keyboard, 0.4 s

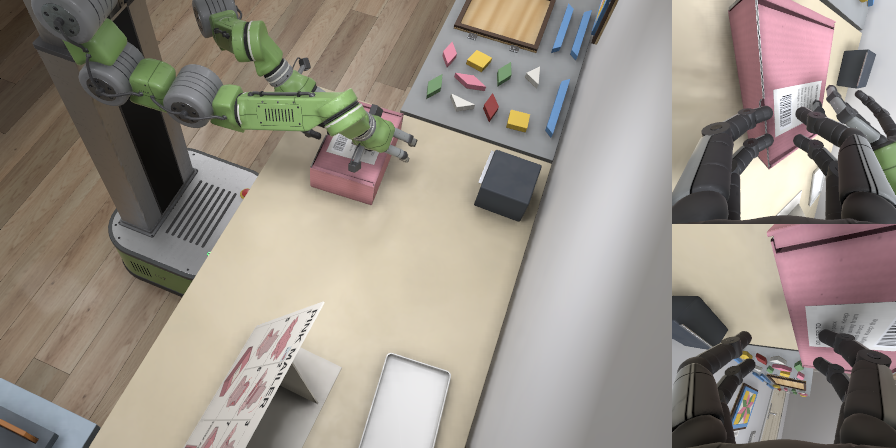R 146 1071 880, 46 81 36, -82 24 51, 75, tips 19 -44 146, 18 47 147, -18 44 147, -18 -44 147. L 2 1070 932, 62 74 -25, 69 -67 -27, 25, tips 18 20 147, 18 -20 146, -18 -20 146, -18 20 147. Base. Camera 1179, 2 85 53, 100 -2 0

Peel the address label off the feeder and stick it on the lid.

R> a4 r5 s3 i1 x13 index 0 -1 0 L> a1 r4 q1 x1 thumb 0 -1 0 index 0 2 1 middle 0 1 0 ring 0 -2 0
